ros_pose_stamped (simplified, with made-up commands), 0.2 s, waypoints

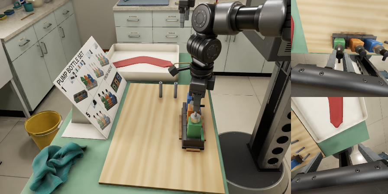R 421 -201 274, 0 0 -100, -31 -95 0, 110. L 440 398 187, 0 0 -100, -28 -96 0, 21. Camera 577 1007 668, 4 -81 -59, -100 -3 -4
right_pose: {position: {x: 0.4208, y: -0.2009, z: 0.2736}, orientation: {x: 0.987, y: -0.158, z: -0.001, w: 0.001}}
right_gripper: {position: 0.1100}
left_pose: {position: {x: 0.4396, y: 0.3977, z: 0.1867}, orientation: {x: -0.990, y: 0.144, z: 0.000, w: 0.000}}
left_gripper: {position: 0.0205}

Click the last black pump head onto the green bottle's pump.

right_pose: {position: {x: 0.4203, y: -0.2013, z: 0.2737}, orientation: {x: 0.987, y: -0.158, z: 0.000, w: 0.000}}
left_pose: {position: {x: 0.4393, y: 0.3977, z: 0.1850}, orientation: {x: -0.990, y: 0.144, z: -0.001, w: 0.000}}
left_gripper: {position: 0.0000}
